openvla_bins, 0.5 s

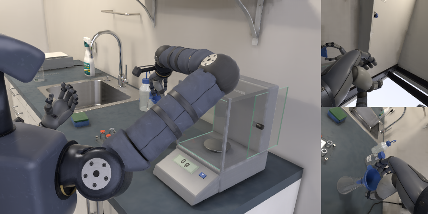R -2 -32 1108, 17 85 49, -38 -40 83, 67, tips 14 7 124, 21 89 125, 4 90 126, -12 84 122, -28 86 109. L -326 -50 925, 32 -59 -75, -48 58 -66, 44, tips 15 -17 124, 21 -76 125, 4 -76 125, -13 -77 121, -28 -78 110. Camera 563, 2 -93 -36

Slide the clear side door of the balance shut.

128 80 71 124 138 141 236 128 120 128 128 135 128 128 133 128 128 138 128 128 138 125 128 128 128 128 128 128 117 128 128 128 128 128 128 128 128 128 128 128 128 128 128 128
